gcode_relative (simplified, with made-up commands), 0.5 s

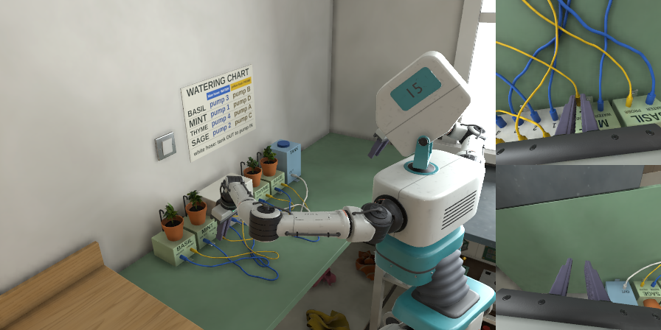R 497 -330 156, 47 0 -88, 0 100 0, 28. L 569 446 39, 32 9 -94, -27 96 0, 11. Base. Camera -555 1064 955, 74 -50 -44, -58 -81 -6

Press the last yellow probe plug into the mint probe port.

T2 G91 G1 X16.8 Y5.3 Z0.5 A0.0 B0.0 C0.0 S0.0
